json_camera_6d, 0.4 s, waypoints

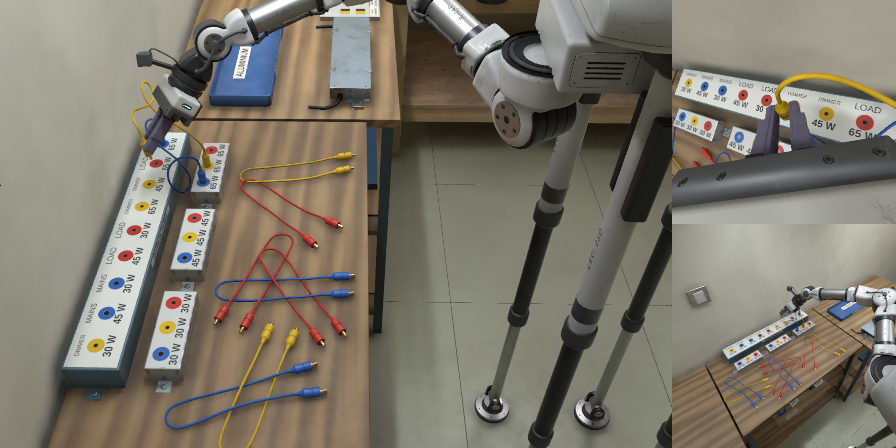R -346 -150 1327, -56 80 22, -42 -50 76, 14. Base. Camera 1804, -1 -73 -69
{"arm": {"position": [-0.346, -0.150, 1.327], "rotation": [-0.715, -0.333, -0.614, -0.418, -0.500, 0.758], "gripper": 0.014}, "base": [0.000, 0.000, 0.000]}

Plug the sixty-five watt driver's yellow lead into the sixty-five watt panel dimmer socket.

{"arm": {"position": [-0.372, -0.077, 1.361], "rotation": [-0.621, -0.360, -0.696, -0.396, -0.623, 0.675], "gripper": 0.000}, "base": [0.000, 0.000, 0.000]}
